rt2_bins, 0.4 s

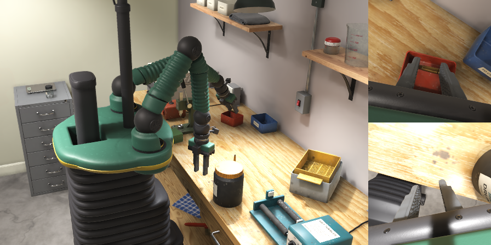R 313 -130 972, 0 0 -100, 50 -87 0, 37. L 747 408 980, 53 22 -82, 39 -92 0, 38. Base. Camera -340 -1613 1964, 33 84 -42, 93 -36 0

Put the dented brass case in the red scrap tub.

0 128 128 128 128 128 128 169 133 129 99 128 128 128 180 128 128 128
